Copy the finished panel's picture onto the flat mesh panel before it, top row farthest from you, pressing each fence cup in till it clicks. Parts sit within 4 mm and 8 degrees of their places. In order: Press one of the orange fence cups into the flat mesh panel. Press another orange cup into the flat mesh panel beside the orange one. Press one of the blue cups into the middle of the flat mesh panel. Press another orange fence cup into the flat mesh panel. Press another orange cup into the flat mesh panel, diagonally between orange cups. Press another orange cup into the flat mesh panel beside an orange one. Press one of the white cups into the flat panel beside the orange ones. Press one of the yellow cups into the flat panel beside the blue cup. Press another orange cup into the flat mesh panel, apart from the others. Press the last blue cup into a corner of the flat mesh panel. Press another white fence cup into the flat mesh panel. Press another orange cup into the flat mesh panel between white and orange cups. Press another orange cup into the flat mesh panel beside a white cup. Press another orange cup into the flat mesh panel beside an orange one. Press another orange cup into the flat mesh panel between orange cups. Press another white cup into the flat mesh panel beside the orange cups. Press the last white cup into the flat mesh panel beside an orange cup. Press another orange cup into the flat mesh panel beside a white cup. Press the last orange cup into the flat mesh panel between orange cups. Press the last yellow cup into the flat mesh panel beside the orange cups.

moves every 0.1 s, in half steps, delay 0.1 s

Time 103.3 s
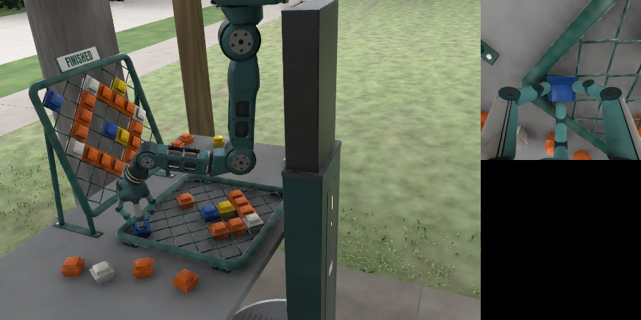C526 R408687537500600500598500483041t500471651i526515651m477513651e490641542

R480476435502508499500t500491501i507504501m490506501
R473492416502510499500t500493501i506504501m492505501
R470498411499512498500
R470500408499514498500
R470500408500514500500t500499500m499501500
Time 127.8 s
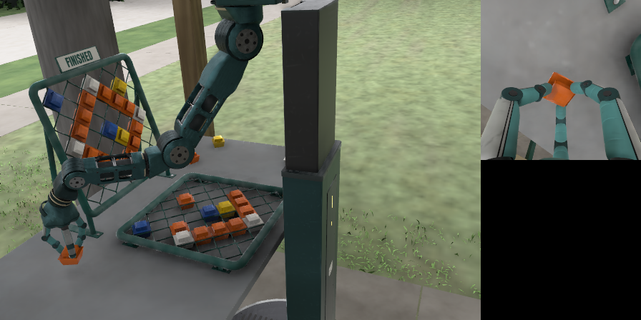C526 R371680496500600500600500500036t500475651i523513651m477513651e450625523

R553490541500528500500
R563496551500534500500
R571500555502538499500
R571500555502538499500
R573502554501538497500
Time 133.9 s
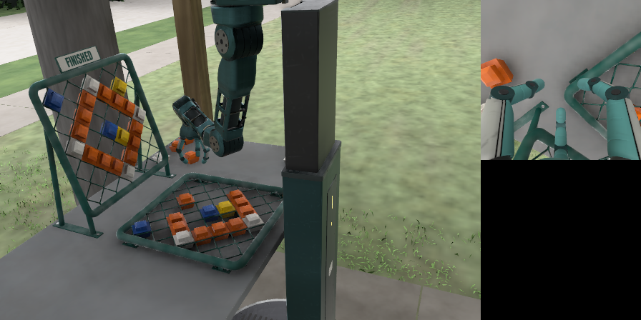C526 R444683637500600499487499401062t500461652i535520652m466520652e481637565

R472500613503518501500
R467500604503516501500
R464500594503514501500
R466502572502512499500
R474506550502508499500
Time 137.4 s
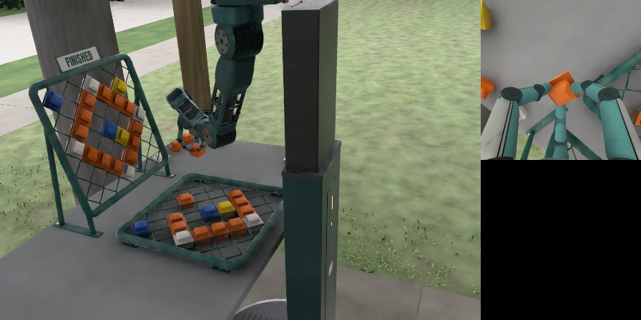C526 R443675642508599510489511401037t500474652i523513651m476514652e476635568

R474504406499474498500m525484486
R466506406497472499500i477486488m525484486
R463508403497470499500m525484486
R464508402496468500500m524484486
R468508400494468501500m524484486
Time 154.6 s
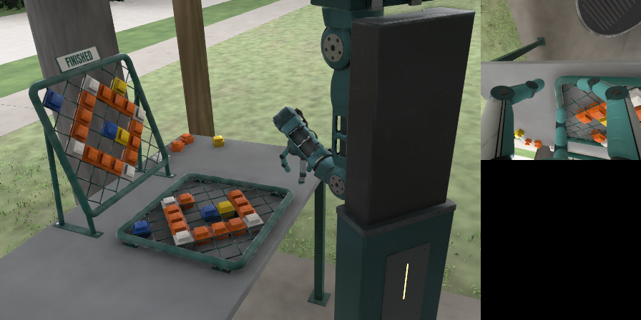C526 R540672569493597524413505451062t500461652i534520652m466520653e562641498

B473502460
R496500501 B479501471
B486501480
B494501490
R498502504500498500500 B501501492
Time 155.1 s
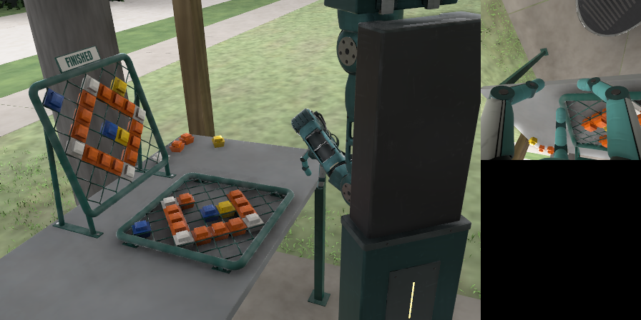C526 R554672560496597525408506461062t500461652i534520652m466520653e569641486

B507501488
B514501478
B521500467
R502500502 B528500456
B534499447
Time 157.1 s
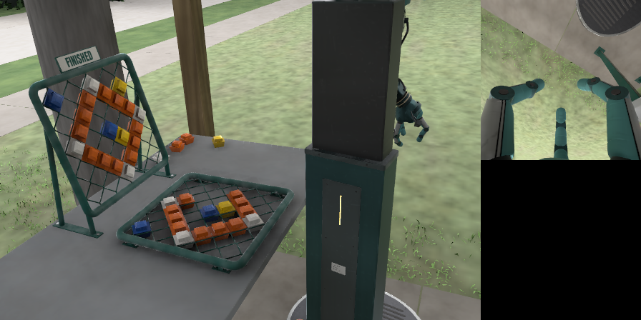C526 R648672629516597519412506546062t500461652i534520652m466520653e597641567

B546496440
B541496447
B536497456
B530497463
B523498472
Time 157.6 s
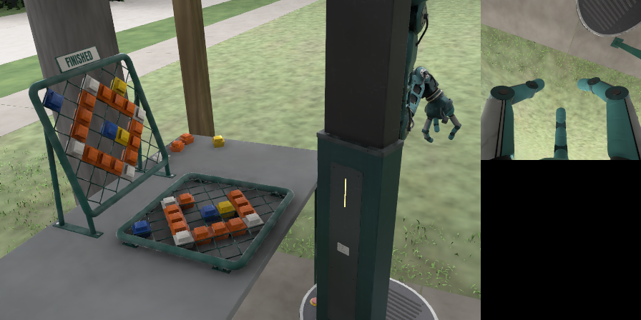C526 R677672631520597515423506564062t500461652i534520652m466520653e616641582

R497498501 B516498481
R496498500500498500500 B510498490
hold
B503498503
B506498508
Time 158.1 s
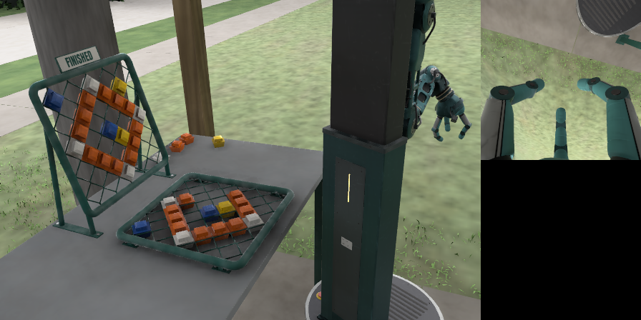C526 R685672632520597514426505567062t500461652i534520652m466520653e622641586

B512499514
B517499523
R504502505 B522499532
B526500541
R499500502 B531500550
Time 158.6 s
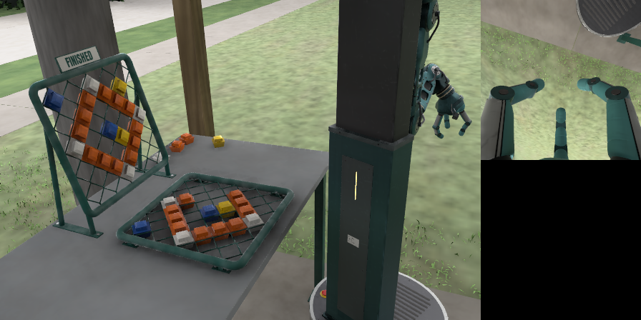C526 R688672640519597515423505563062t500461652i534520652m466520653e627641591

B535501556
B540502561
R500502503 B544503567
B547503570
B551504573
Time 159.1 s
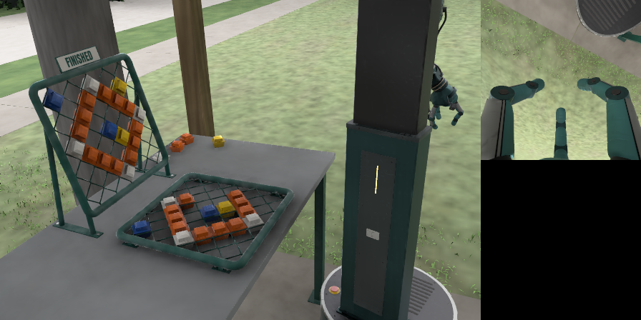C526 R690672666516597519413505549062t500461652i534520652m466520653e639641606

B554505576
B558506579
R500500503 B561506581
B564507582
B566507584
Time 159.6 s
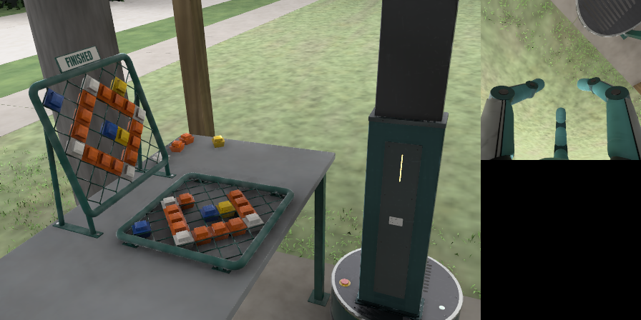C526 R684672709510597523402505521062t500461652i534520652m466520653e653641639

B567507583
B569507584
B570508585
B572508586
B572508584
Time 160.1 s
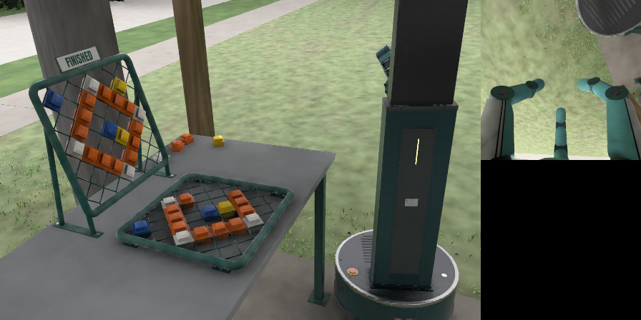C526 R666672747503597524400505493062t500461652i534520652m466520653e656641668

B573507585
B573507585
B573508586
B572508586
B571507584
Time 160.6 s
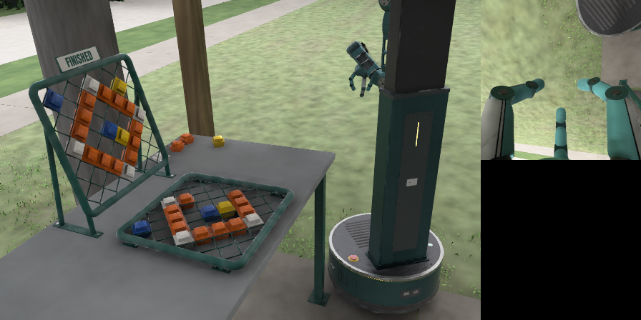C526 R630672788495597524409505458062t500461652i534520652m466520653e647641713

B570507581
B568507580
B567506577
B565505573
B563505571
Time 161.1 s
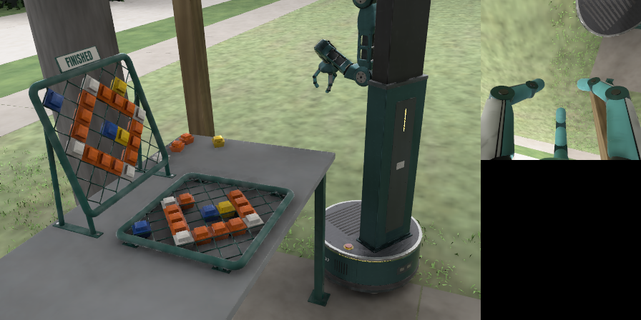C526 R593672809488597522425505435062t500461652i534520652m466520653e632641739

B561505570
B558504565
B554504560
B551503556
B548503553
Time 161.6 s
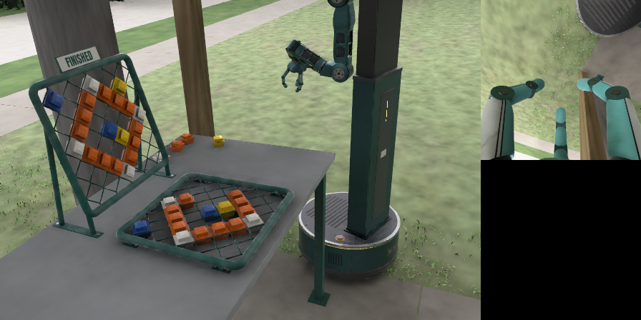C526 R553672818483597518445505417062t500461652i534520652m466520653e609641761

B545502548
B541502544
B536501538
B532501534
B528500529
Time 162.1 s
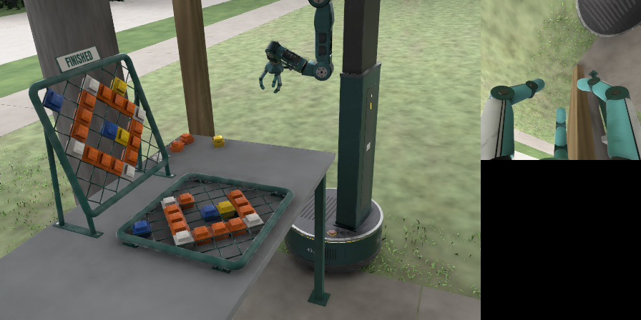C526 R525672818480597514461506408062t500461652i534520652m466520653e589641774

R503498500 B524500524
B519500519
B514500516
B510500511
B505500507
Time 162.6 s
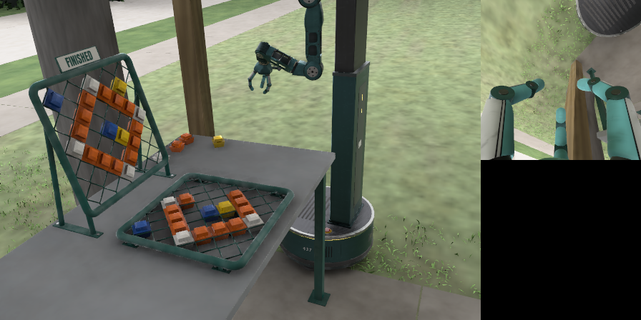C526 R511672818479597513468506405062t500461652i534520652m466520653e578641778

B503500505
B503500511
B507500521
B512500532
B516500541
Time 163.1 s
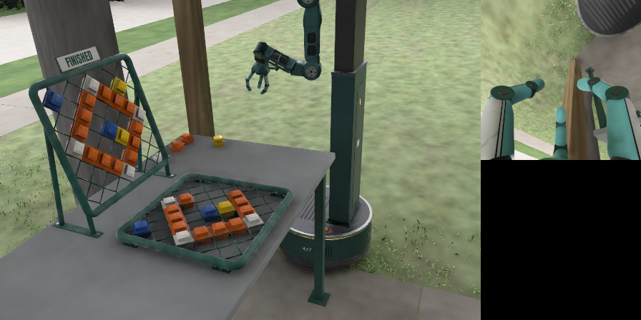C526 R506672814478597511474505404062t500461652i534520652m466520653e574641779

B519501548
B523501556
R501500497 B526501562
B528501568
B529502574
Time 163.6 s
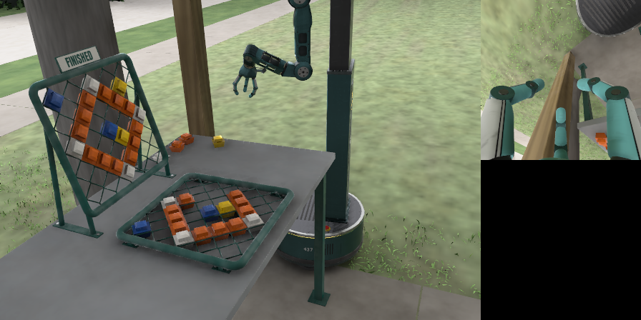C526 R489672801476597507493506400062t500461652i534520652m466520653e564641780

B531502580
B533502582
B533502583
B533502584
B532502583
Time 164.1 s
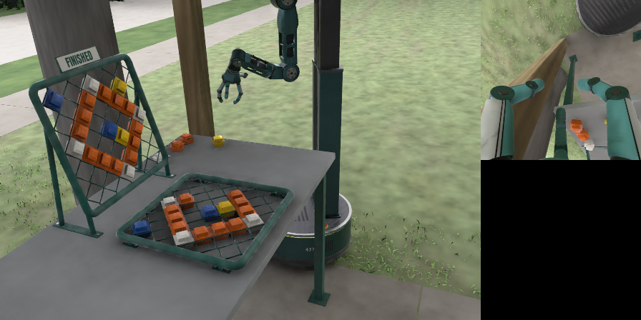C526 R469672776475597500521505402062t500461652i534520652m466520653e547641778

R500500498 B531502580
B529502576
B527502570
B525502564
B522502556
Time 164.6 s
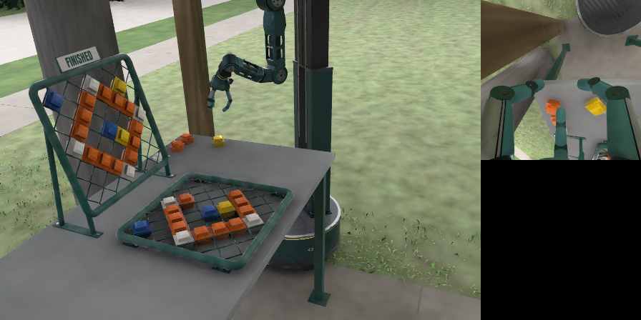C526 R457672745476597493549506413062t500461652i534520652m466520653e530641769

B518501546
R501498502 B515501537
B511501529
R501500502 B507501519
hold
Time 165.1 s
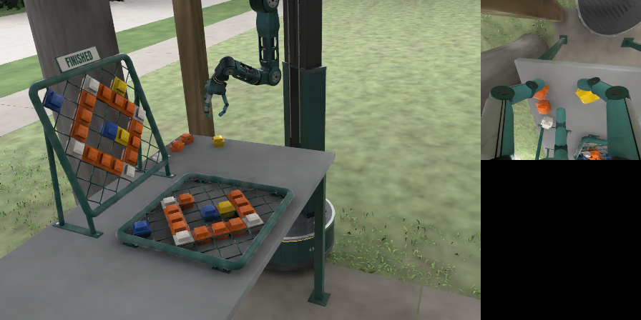C526 R454672732477597490559506420062t500461652i534520652m466520653e524641765

R501500503
hold
hold
hold
hold
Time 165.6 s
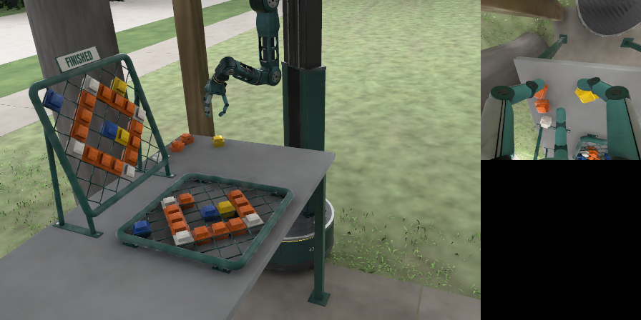C526 R454672732477597490560506420062t500461652i534520652m466520653e524641764

B499500505
B498500518
B496500533
B495500540
B496500531
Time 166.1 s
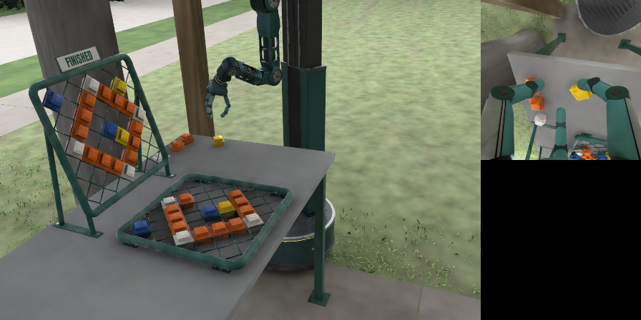C526 R458672727478597488565505425062t500461652i534520652m466520653e526641764

B499500516
B503500510
B508500516
B513500529
B518501539
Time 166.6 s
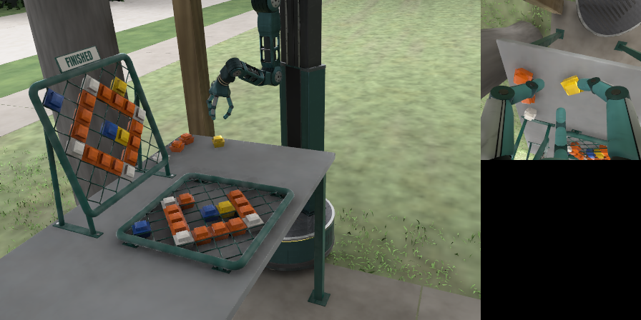C526 R460672719479597486571505430062t500461652i534520652m466520653e524641761

B523501549
B527501557
R499500497 B530501563
B532502571
R501500498 B534502578
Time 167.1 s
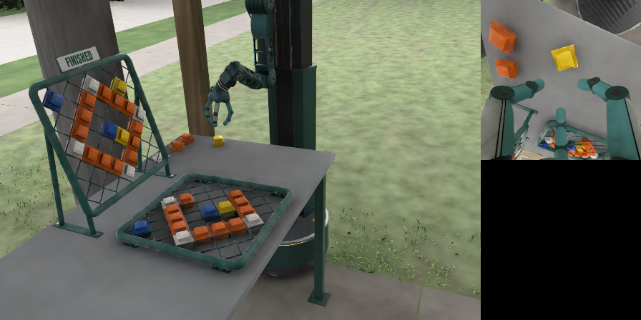C526 R462672697482597483583505445062t500461652i534520652m466520653e518641752

B535502581
B536503581
B535503582
B534503579
B532502573
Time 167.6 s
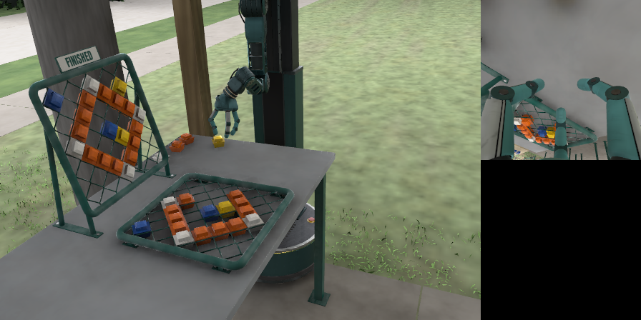C526 R475672662489597478597506474062t500461652i534520652m466520653e510641731

B530502568
B527502561
B523502554
B519501543
B514501533
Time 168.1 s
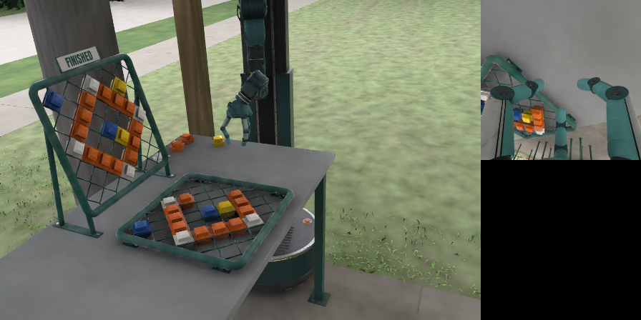C526 R488672643493597476600506494062t500461652i534520652m466520653e509641719

B509501523
R499500503 B504501513
hold
hold
hold
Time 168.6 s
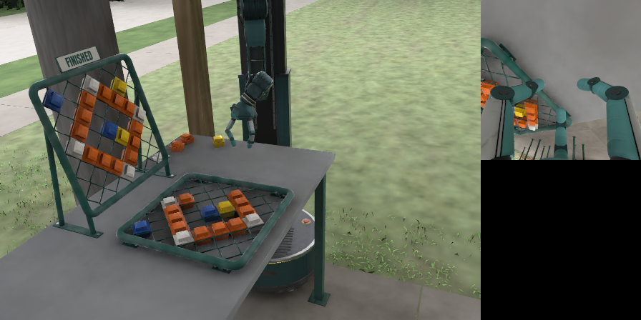C526 R492672639494597476600506499062t500461652i534520652m466520653e509641714

hold
R499500498
hold
hold
hold
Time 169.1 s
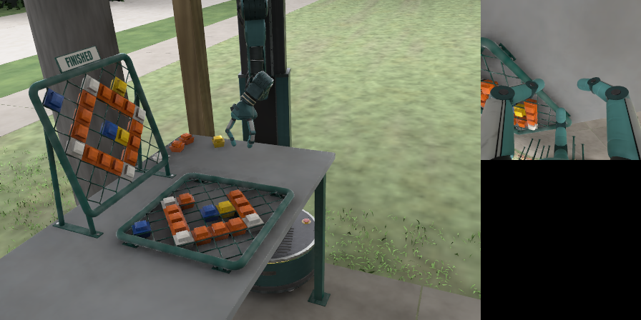C526 R492672639494597476600506499062t500461652i534520652m466520653e509641714

R479510507502502499500 B500500500
R456518515504502499500
R429518527506504498500
R410512533506504500500
R399510537506506500500
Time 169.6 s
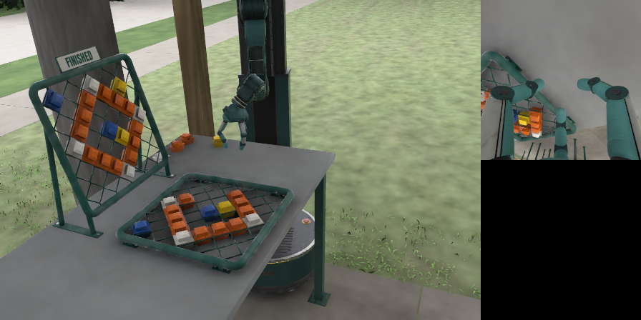C526 R482675643495598479600504497062t500461652i534520652m466520653e510641716

R399508537508506499500
R399508537508506499500
R399508537508506499500
R399510537508506499500
R399508537508506499500
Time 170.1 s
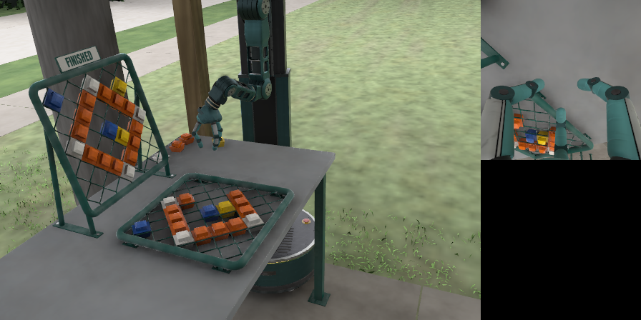C526 R456677653496599486600502493062t500461652i534520652m466520653e510641713

R399508537508506499500
R399508537506506500500
R398508535506506500500
R399508537508506499500
R399508537508506499500
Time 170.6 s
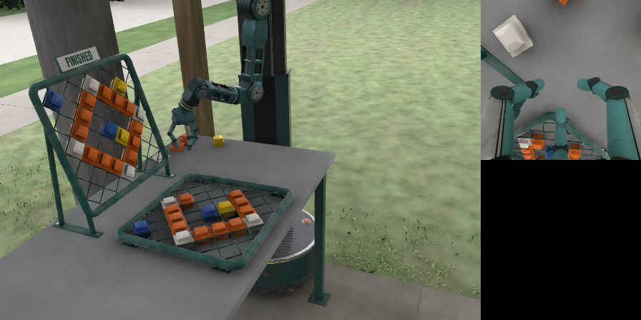C526 R429680662498600492599501488062t500461652i534520652m466520653e501640704

R400508536508506499500
R405508533508506497500
R413508530506504498500
R433510525504504501500
R453512518504504501500
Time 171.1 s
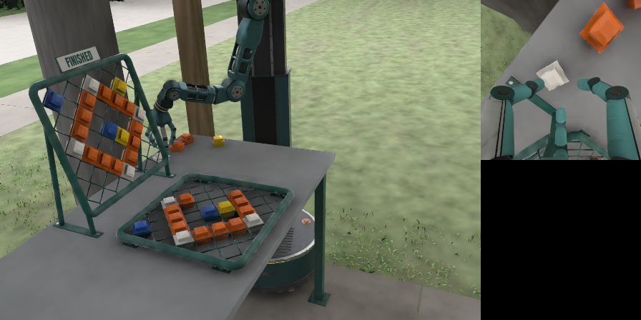C526 R405682671500600498599499483062t500461652i534520652m466520653e482636697

R475514508
R491512503
R500510500
R502504499
hold
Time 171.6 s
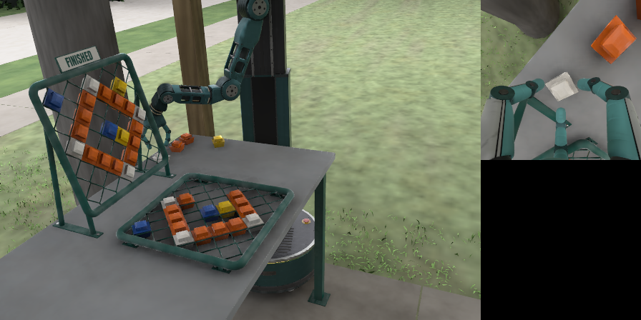C526 R400685673500600500598500482062t500461652i534520652m466520653e477634697

hold
R505502490500498500500
R511506482
R510516486
R504522494
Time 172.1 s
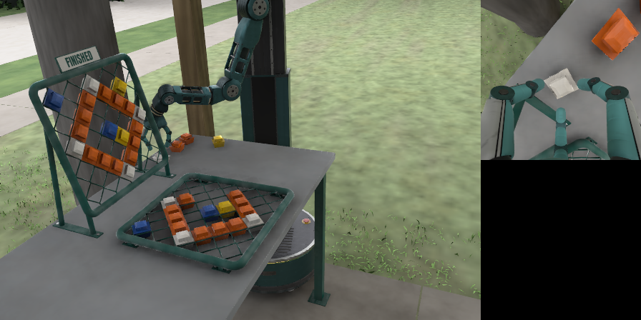C526 R401686671500600500599500483062t500461652i534520652m466520653e478634696

R502516499
R500506500
hold
hold
R500508500t500503500i498499500m503499500
R500516500t500508500i493496500m507496500
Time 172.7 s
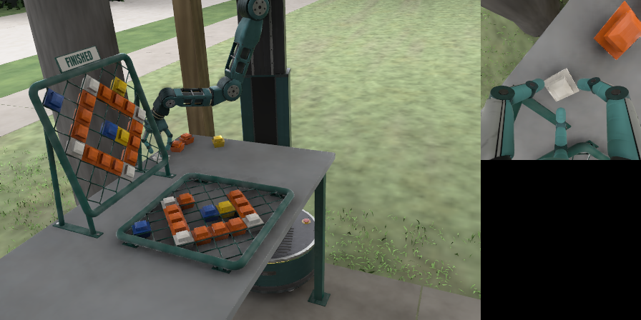C526 R402689671500600500599500483062t500461652i534520652m466520653e479634696

R500520500t500512500i490494500m510494500
R500518500t500512500i490494500m511494500
R500512500t500507500m506496500
Rt500505498i494496498m508496497
Rt500513494i485491492m518490491
